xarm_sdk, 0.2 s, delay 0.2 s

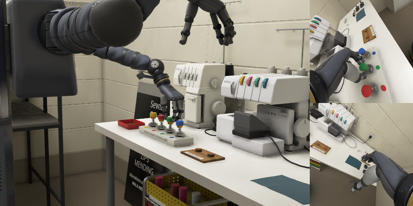R 380 -362 1138, 0 0 -100, 100 0 0, 96, tips 15 -12 123, 21 106 124, 4 106 125, -13 107 122, -28 104 102. L 567 181 832, 0 1 -100, -32 95 1, 32, tips 14 -23 124, 24 -71 126, 6 -71 125, -10 -40 63, -22 -40 56. Base. Camera -169 -1252 1134, 42 90 -15, 91 -42 1
right.set_servo_cartesian([379.9, -362.1, 1138.5, -180.0, 0.0, 90.0])
right.set_gripper_position(850)
right.move_thumb(14.9, -12.0, 123.1)
right.move_index(21.1, 105.7, 124.2)
right.move_middle(3.9, 106.3, 125.3)
right.move_ring(-12.5, 106.7, 121.6)
right.move_little(-28.1, 104.4, 102.2)
left.set_servo_cartesian([566.7, 180.9, 832.2, 179.7, 0.0, -161.3])
left.set_gripper_position(288)
left.move_thumb(14.4, -23.2, 124.0)
left.move_index(24.0, -70.8, 125.6)
left.move_middle(6.0, -70.5, 125.5)
left.move_ring(-9.8, -40.4, 63.2)
left.move_little(-21.9, -40.1, 56.1)
base.move(0.0, 0.0, 0.0)

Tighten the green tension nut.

right.set_servo_cartesian([380.2, -362.4, 1138.0, -180.0, 0.0, 89.9])
left.set_servo_cartesian([565.5, 180.6, 832.3, 179.9, -0.1, -134.1])
left.set_gripper_position(286)
left.move_thumb(14.5, -23.0, 124.1)
left.move_index(23.9, -70.6, 125.6)
left.move_middle(6.0, -70.6, 125.5)
left.move_ring(-9.7, -40.4, 66.3)
left.move_little(-21.9, -39.9, 59.1)
base.move(0.1, 0.0, 0.0)
